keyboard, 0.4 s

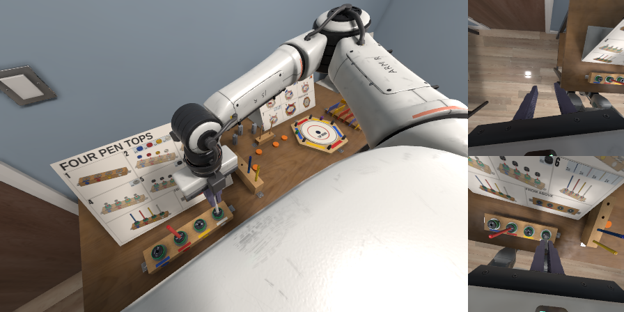R -55 419 185, 1 100 0, 79 0 62, 8. L -491 259 -85, 0 100 0, 70 0 72, 44. Base. Head -34 51. Camera 567, 0 77 63, 100 0 0

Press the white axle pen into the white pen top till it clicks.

R> a1 f26 x8
